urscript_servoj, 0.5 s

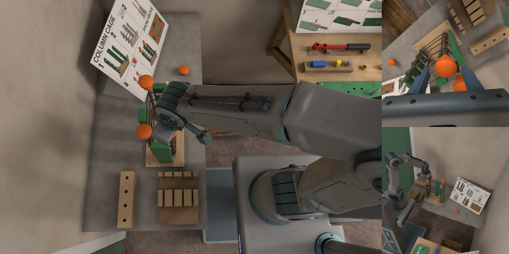R joints -3 0 -33 131 0 39 1, 377 -183 356, 15 -9 -98, 51 86 0, 62. Torso joints 606. Base. Camera 330 33 1028, -2 -31 -95, -100 3 2
servoj([-0.0482, -0.0032, -0.5707, 2.2866, -0.0059, 0.6811, 0.0165])
rq_move(111)
set_torso([0.606])
set_base([0.000, 0.000, 0.0000])

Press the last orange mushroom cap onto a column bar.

servoj([0.1524, 0.1455, -0.6901, 2.0534, 0.1749, 0.8464, -0.3989])
set_base([0.000, 0.000, 0.0002])
